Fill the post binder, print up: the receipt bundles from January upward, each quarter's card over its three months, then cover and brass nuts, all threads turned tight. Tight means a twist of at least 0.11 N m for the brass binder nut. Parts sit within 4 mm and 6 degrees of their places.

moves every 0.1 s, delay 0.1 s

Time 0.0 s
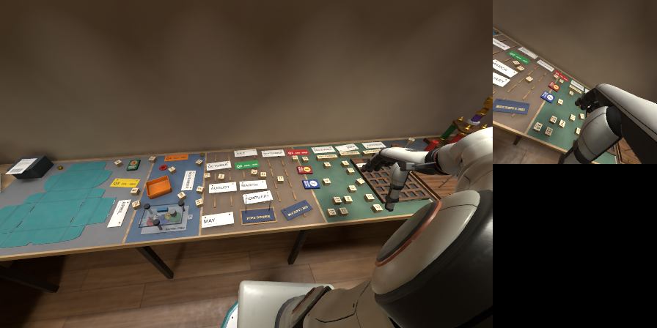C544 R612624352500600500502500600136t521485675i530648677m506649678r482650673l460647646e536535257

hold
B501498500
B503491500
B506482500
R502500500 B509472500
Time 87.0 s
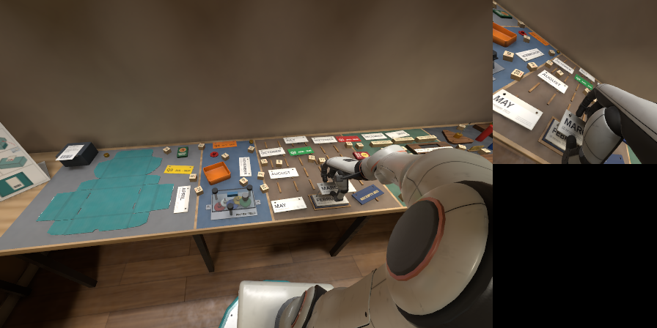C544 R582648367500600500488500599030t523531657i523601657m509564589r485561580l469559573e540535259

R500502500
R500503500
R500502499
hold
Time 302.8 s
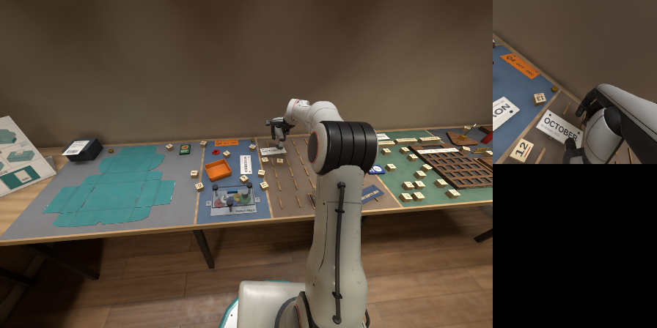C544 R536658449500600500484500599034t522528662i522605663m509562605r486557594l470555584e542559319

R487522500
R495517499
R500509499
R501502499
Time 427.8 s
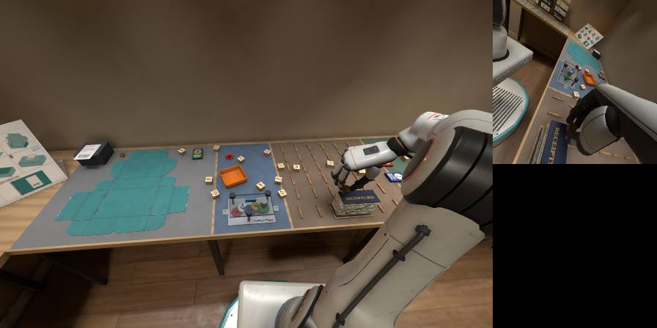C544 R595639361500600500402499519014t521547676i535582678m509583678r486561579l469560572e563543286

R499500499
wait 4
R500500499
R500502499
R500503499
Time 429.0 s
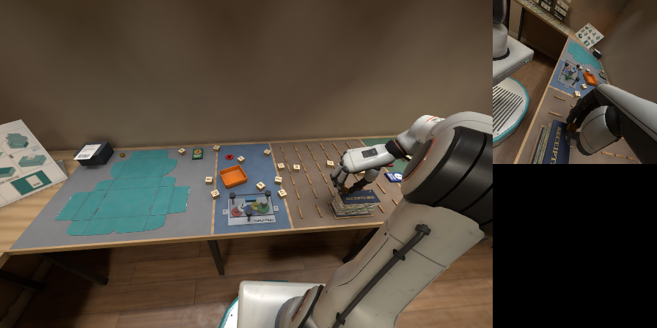C544 R595641361499600500402499519014t521547676i535582678m509583678r486561579l469560572e564543287

R500503499
R500499499i498493498m499495498
hold
hold
hold
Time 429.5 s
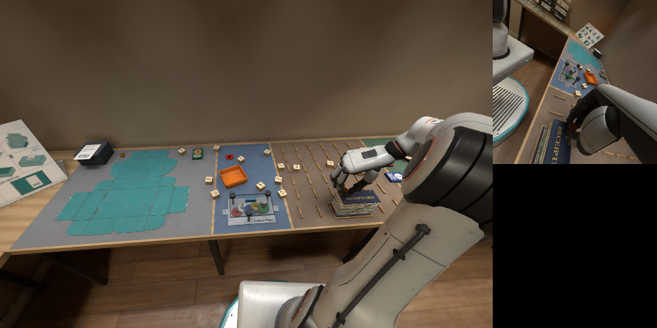C544 R595642361499600500402499519014t521547676i534582679m508583678r486561579l469560572e564543287

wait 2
R499500500500523499500
R499501500500547499500t502515496i498491497
R499500498501555499500
R499500499502553499500
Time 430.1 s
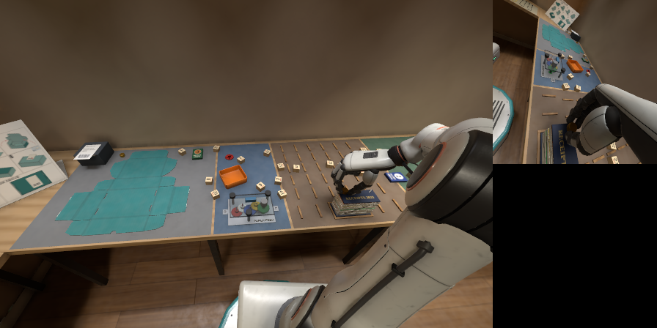C544 R595642361500600499427501568014t521547676i534582678m508583677r486561579l469560572e555538275

R499501499502547499500
R500501499502543499500
R500501499502538499500
R500501499501532498500
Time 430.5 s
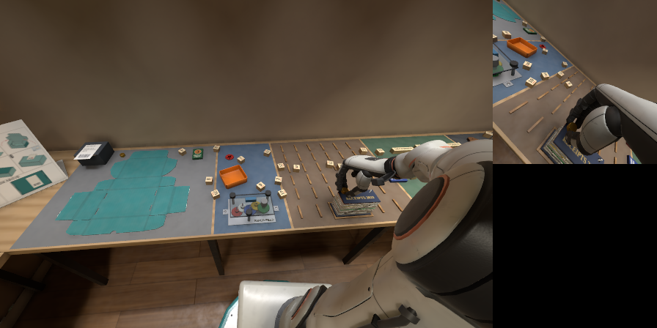C544 R595642361499600500484500599014t521547676i534582678m508583677r486561579l469560572e541535261

R500501499500528498500
R500501499501525499500
R500501499501523499500
R500501499500520499500
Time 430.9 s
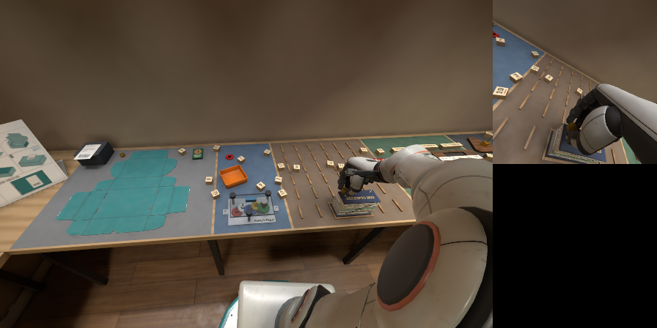C544 R595642361499600500524500597014t521548676i534582678m508583678r486561579l469560572e534536253

R500501499500518499500
R500501499500516499500
R500501500500516499500
R500501500499516499500
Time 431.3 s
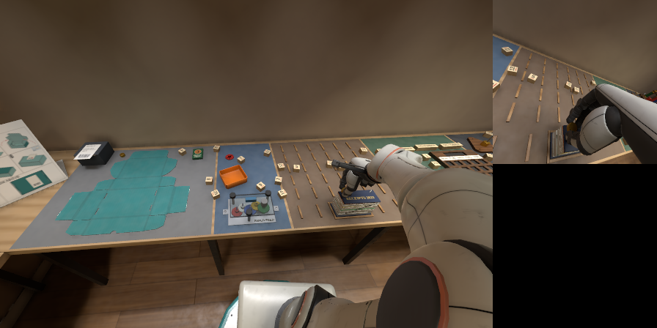C544 R595642361500600501548499588014t521548676i534582678m508583678r486561579l469560572e533536249

R500501500499516499500
R500501499500516500500
R500501499500517500500
R500502499499520500500
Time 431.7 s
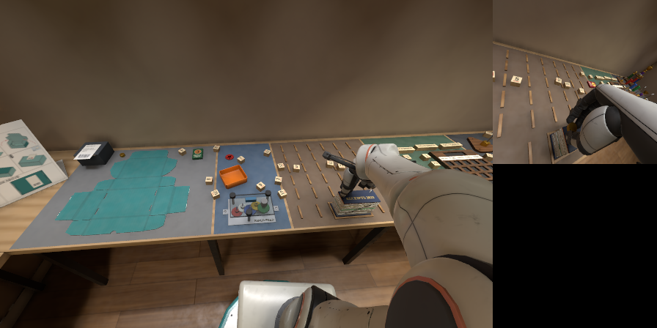C544 R595642361500600501568499573014t521548676i534582678m508584678r486561579l469560572e534536247

R500502500499523500500
R500501500499527500500
R501501499499531499500
R501501499499536499500
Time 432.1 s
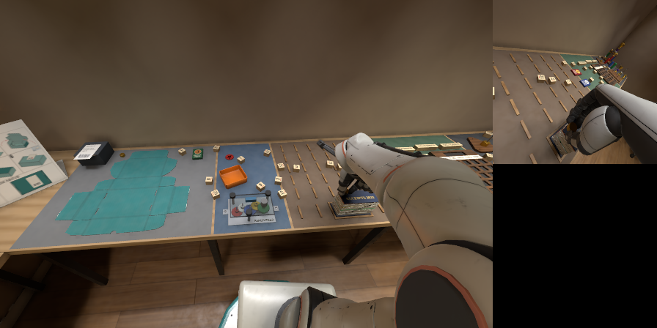C544 R595641361500600501592499540014t521548676i534582678m508584678r486561579l469560572e537536252

R501501499499543500500
R501501500499549500500
R501501500498552501500
R501501500498554501500
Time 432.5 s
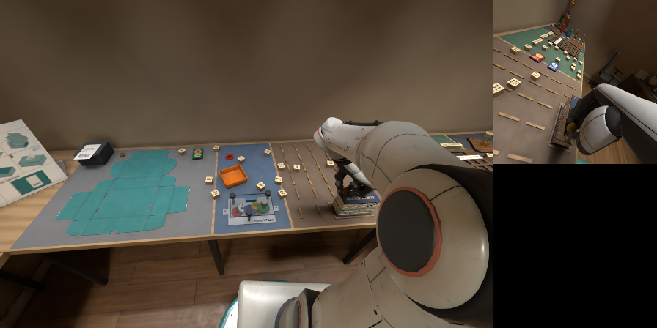C544 R595642361501600502595500468014t520547677i534582678m508583678r486561579l469560572e543536272

R501501500498554501500
R501501500499554501500
R500501500499556501500
R500500499499554502500
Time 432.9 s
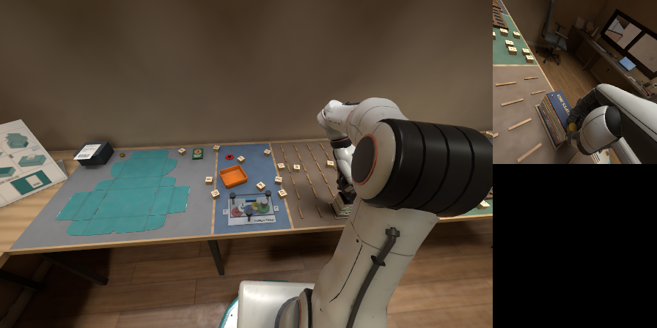C544 R595642361502600501531500405014t520547676i534582678m508584678r486561579l469560572e549543294

R500500499500554502500
R500500500500545502500t502509498i499495499m500497499
R500500500500521502500t500501500i500499500m500499500
Rt500499500i500501500m500501500
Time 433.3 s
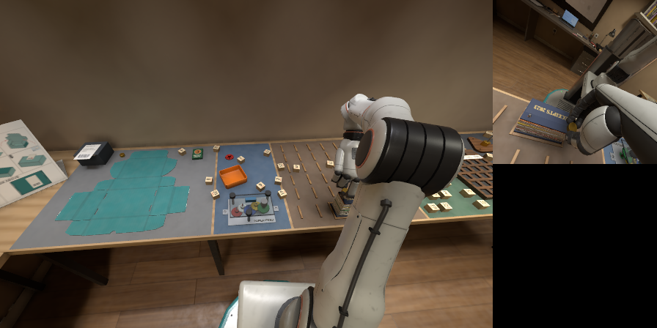C544 R595642361501600500481500402015t520547677i534583679m508584678r486561579l469560572e557549303

R499500499501499501500t500498500i500501500m500501500
R499500499501487500500t500498500i500502500m500502500
R499499499500466500500t500497500i500502500m500503500
R498498499500450500500t500496499i500504499m500504499
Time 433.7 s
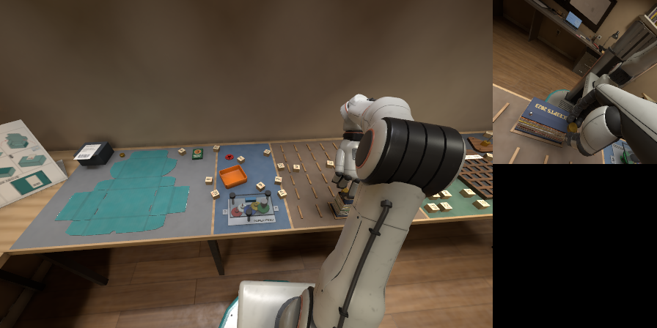C544 R595642361500600500504500400020t520544677i535585679m508587678r486561579l469560572e554547300

R499498499500444500500t500498500
R499498499500445499500t501500500i499504500m500501500r500499502l500499502
R499499499500444499500r500498506l501498505
R500499498500444499500r500498505l500498504
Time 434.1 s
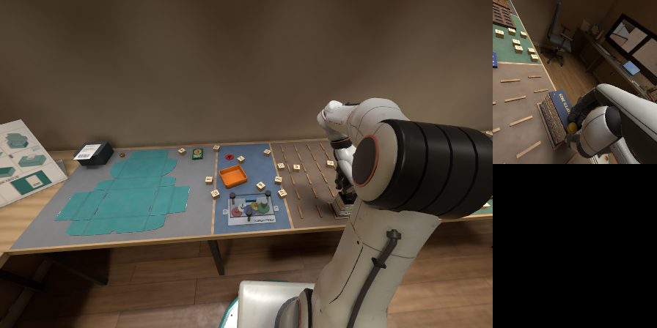C544 R595642361500600500579500438025t520543677i534589678m508589678r486559582l469559574e545539283

R500499498500446499500m501500500r500498509l501498507
R499499499500448499500t501500500l500500505
R499499499501449499500r500499506l500501504
R500499498501453500500r500500503l500500502
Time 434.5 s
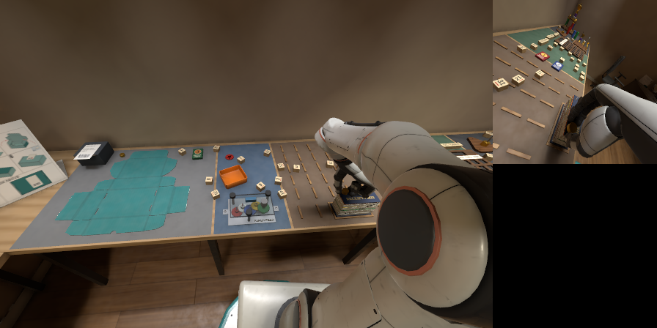C544 R595642361500600499599500514025t521543677i534590679m509589678r486557591l469557581e540535260

R500498498501460500500r500500503l501499502
R500498499502467500500
R500498499502475500500t500504500i500494499m500496500l501499502
R501498499502488499500t500505500i500493499m500495500
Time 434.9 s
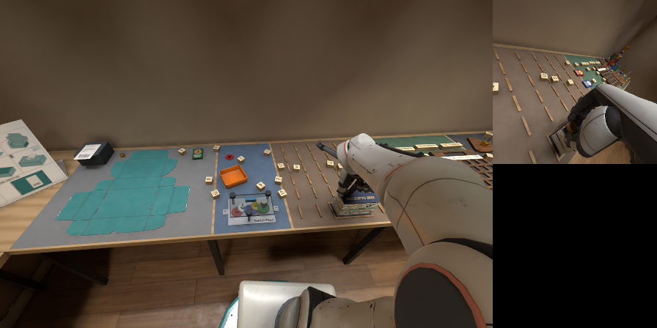C544 R595642361500600499579500561024t521544677i534588678m509588678r486557594l470556583e535536249

R501499500m500495500
R500500500500502500500t500499500i500501500m500495500
Rt501504498i499499499m500499499
Rt501510497i499496499m499497498r500500496l500500497
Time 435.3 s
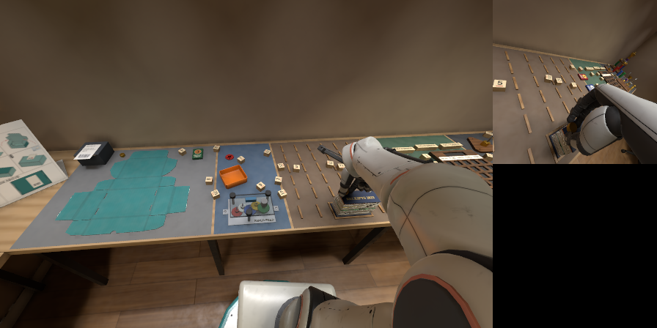C544 R595642361501600500578500562019t521545677i534585678m509585678r486557594l470556584e535536248

R500500499t502514496i499493498m499495497l501500496
Rt501510498i499495499m500496498r500500496l501501496
Rr500500496l501501496
R501499500500504500500r500500496
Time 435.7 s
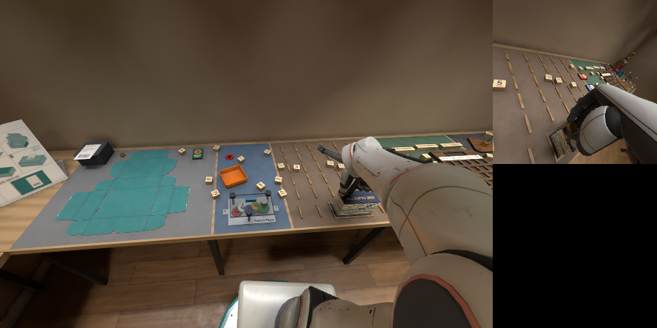C544 R595642361501600500578500562016t521548676i533585678m509585677r486557589l470557579e535536248

R501500500500516501500r500501496l500501497
R501500500500527500500r500501496l500501497
R501500500500534500500t501510497i499495498m499496498r499501496l500501497
R501500501500542500500t501512497i499494498m499495498r499501496l500501497
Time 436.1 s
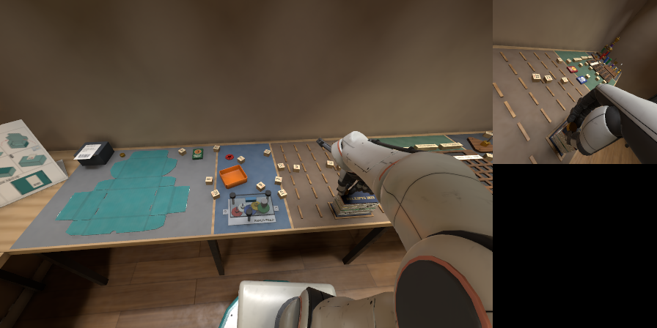C544 R595642361500600501595500531016t522547676i533584678m509584677r486558584l470558575e538536254

R502500501499548500500t501514496i499493498r499501497l500501497
R502500501499551500500r500502498l500501498
R502500501498553500500i499494498r500502498
R502500500498553501500
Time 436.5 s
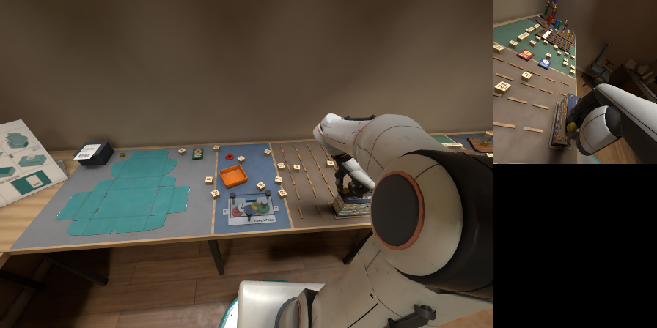C544 R595641361501600502590500456015t521547676i533583678m508584677r486560580l469559573e543537276

R502501500499555501500
R502501499499555501500
R502501499499555502500
R502501499500556502500
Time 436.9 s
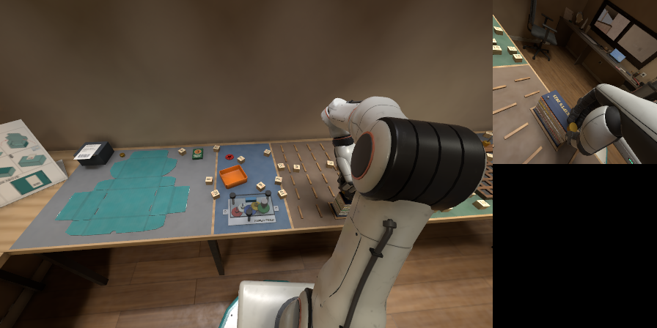C544 R595642361501600501526500404015t520547676i533583677m508584677r486560580l469559572e552544297

R502501499500549502500t502510497i499497499m500496499
R502500499500528501500t501503500i500499500m500499500
Rt501499500i500501500m500500499
Rt501498500i500502500m500501499
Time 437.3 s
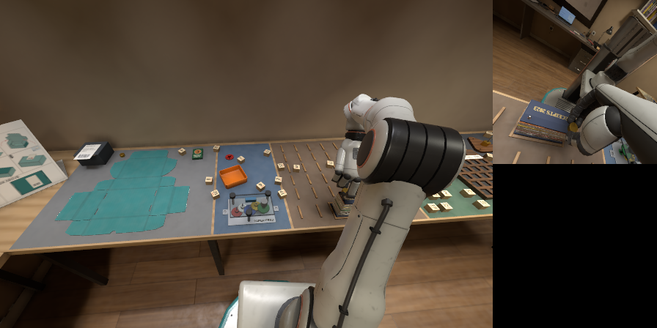C544 R595642361501600500480500402017t519546677i533583678m508586678r486560580l469559572e558548303

R501499499500493501500t501498500i500502500
R499499499500472501500t500498500i500503500m500502500
R497499499500453500500t500498500
R496498499500445500500
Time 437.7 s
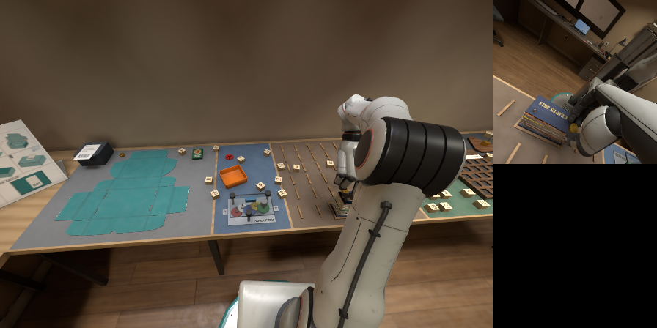C544 R595642361500600500519500402023t520543677i533586677m508588677r486560580l469559572e553545298

R498498499500443500500i500501500r500500501l500500501
R499499498500443499500t501501500i500501500r500499502l501498503
R500499498501445499500i500502500m500501500r500499505l500499504
R500499499501446500500t501501500r500499504l500499504
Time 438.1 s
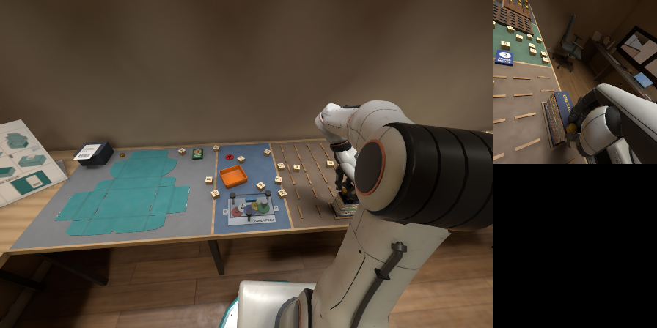C544 R595642361500600500587500451024t521543677i533588677m508588677r486559582l469558575e544538279

R499499499501447499500l500500504
R499499498501448499500r500499503
R499499498501451500500
R500499499501458500500r500500503l501499501
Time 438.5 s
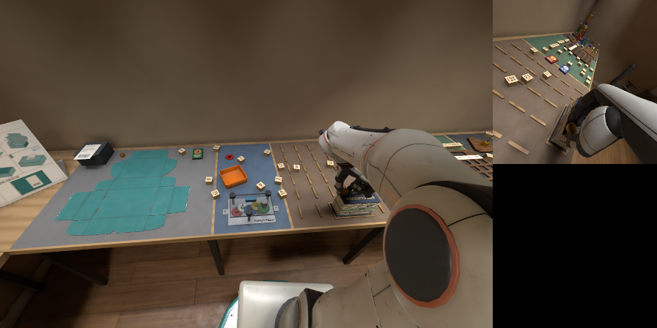C544 R595642361499600499596501528024t521543677i533589677m508589677r486558587l469558579e539535256

R500499499502467499500r500500503l501498503
R500499499502472499500t500503500i500500501m501499501r500499507l501498506
R500499499502483500500t500505500i500497501m501496501
R501499500501495500500t500505500i500496500
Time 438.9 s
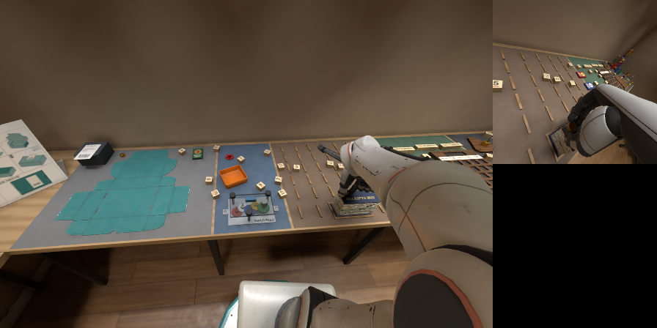C544 R595642361500600500577500563021t521546677i533589678m509588678r486557593l470556584e535536248

R501499500501501500500t500505500i500494500m500494500
R500499500501502500500t500500499i500499500m500494500
Rt500500499m500497499
Rt501508498i499496498r500500499l501500499
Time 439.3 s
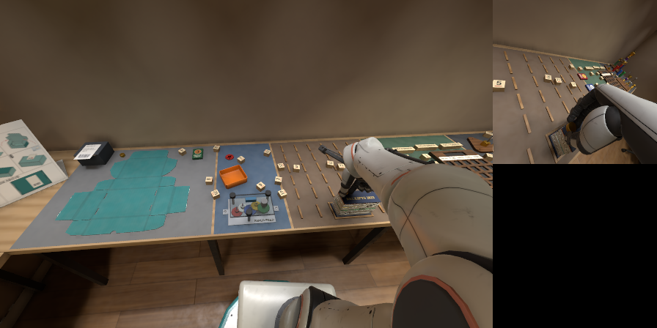C544 R595642361500600500578499562019t521545677i534586679m509583679r486557594l470556585e535536248

Rt501513497i499493498m499496497r500500496l501500496
Ri499494498
Rt501512497i499494498r500500496l501501496
Ri499493498r500500496l501501496
Rr500500496
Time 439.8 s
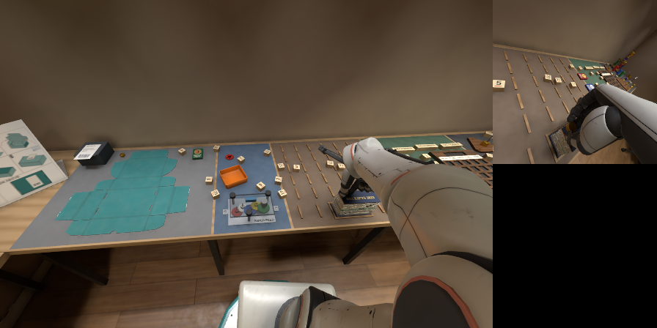C544 R595642360500600500578500562015t521548677i534586678m509583677r486557589l470556580e535536248

R500500501t502512497r500501496l500501497
Rr499501496l500501497
Rt502513497m500496499r499501496l500501497
Ri499492498r499501496l500501497
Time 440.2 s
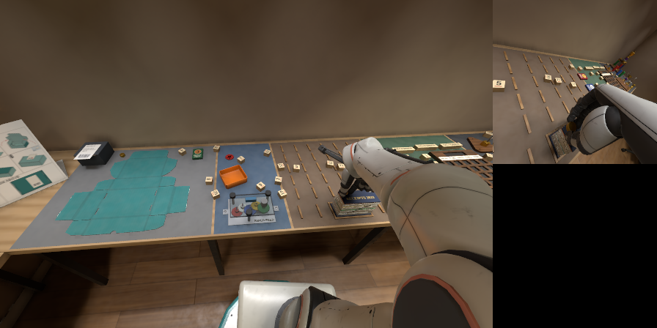C544 R595642361500600500578499562015t521548677i534586678m509582677r486558584l470558576e535536248

Rt502514496m500496498r500501497l500501497
R500500500500506500500t502516495i498491497m500495498r500502498
R500500500500518501500r500502498
R500500501500526500500
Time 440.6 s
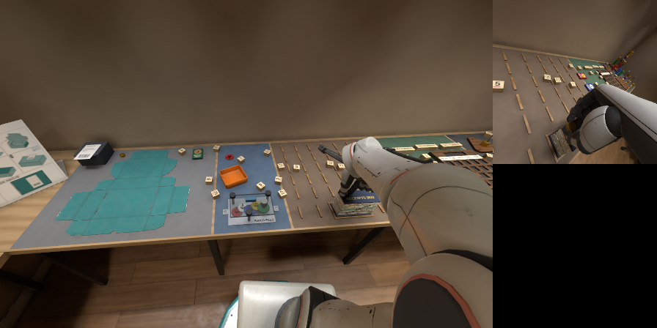C544 R595642361500600501583500556014t521548677i534586678m509582677r486559581l469559573e536536250

R500500501499534500500i498490497r499502499
R500500501499542500500
R500500501499549500500
R500500501499552500500
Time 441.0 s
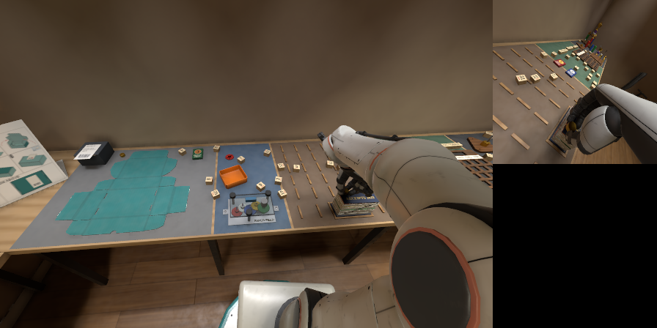C544 R595642361500600501600500503014t520548677i534585678m509581677r485561580l469559573e541535264

R500500501499552500500
R500500501499554501500
R501500501499555501500
R501500501499555501500
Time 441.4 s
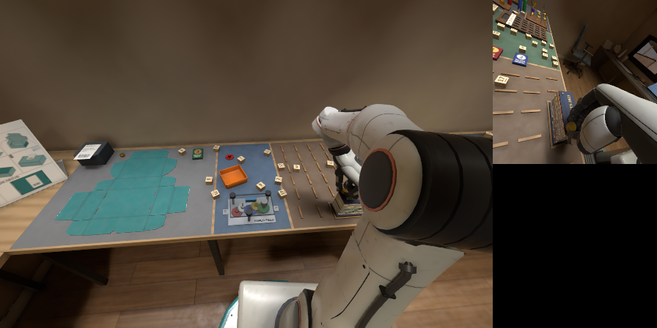C544 R594642361501600502571501429014t519548676i534585678m509582677r485561580l469559573e547540288

R501500501499556501500
R501501501499556502500t505516495
R501500501500548502500t503510497i499494498m500497499
R502499500500527501500t501502500i500498500m500499500
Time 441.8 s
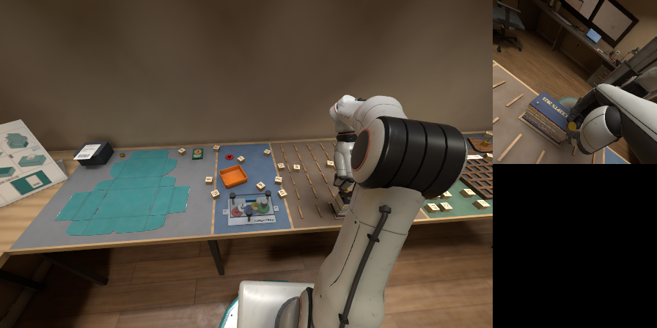C544 R594642362501600500495500400014t520549676i534586678m509582678r485561580l469559573e557548302

Rt500499500i500501500m500501500
R501500499500499500500t500498500
R501500499501491500500t500498500i499502500m500502500
R501499498501471500500t500498500i500502500m500502500
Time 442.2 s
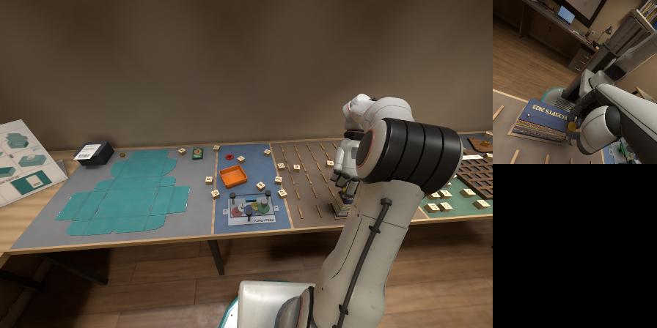C544 R594642362500600500483500401018t519546677i534587679m509584678r485561580l469559573e557548303

R501498497500452500500t500496500i500504500m500504500
R501498498500444499500t500497500i500503500m500503499
R500499498500443499500r500500501l500500501
R499499498500444499500t501500500i500499500m500502500r501498506l500498505
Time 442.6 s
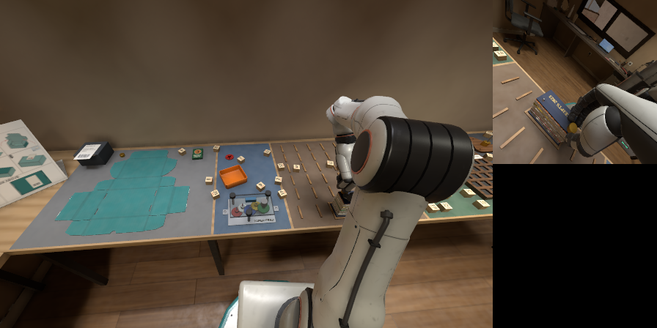C544 R595642361500600501552501414026t519543677i534591679m509588678r485561580l469559573e547541290

R499499498500445499500t502500500i500499499r501498505l500498504
R500498498500447499500r501496506l501498508
R500499498501447499500t501501500r500497505
R500499498501449499500l501499504
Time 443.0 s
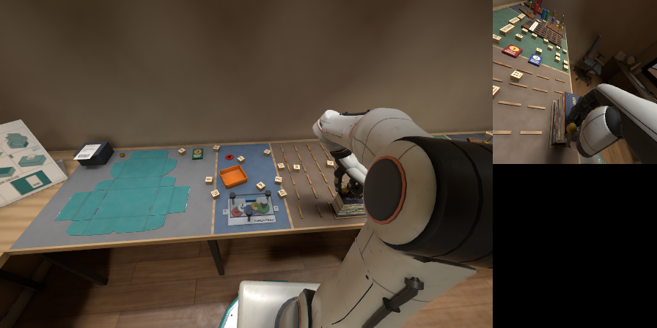C544 R595642361500600499598500482026t521543677i534590678m509589678r487557587l469556580e541536266

R499499498501453500500r499500502
R499499499501460500500r499501502
R500499499502467500500l501500501
R501499499502473500500t500503500i500498500m500498500r500501504l501500503
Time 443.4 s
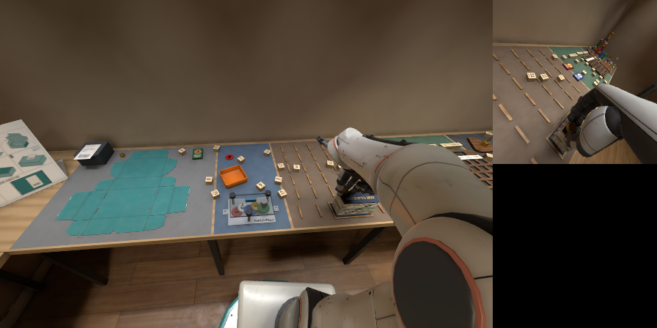C544 R595642361500600499588501548025t521543677i534590678m509589678r486557590l469556582e537536251

R501499499502485499500t500505500i500496500m500495500
Rt500505500i500496500
R501499500501501500500t500500499i500496500m500495500
R501499500500502500500t500499499i500495500m500495500
